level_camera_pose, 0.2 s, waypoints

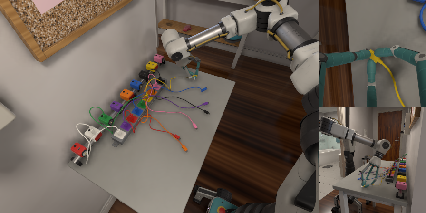R 169 669 745, 47 86 20, -79 51 -33, 9, tips 0 -11 197, 11 4 197, -10 3 197. Base. Camera 681, -3 79 62, 100 4 0
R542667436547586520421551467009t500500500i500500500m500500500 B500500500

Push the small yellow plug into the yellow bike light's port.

R542668436560576525430565471000t500506498i488497496m512496496
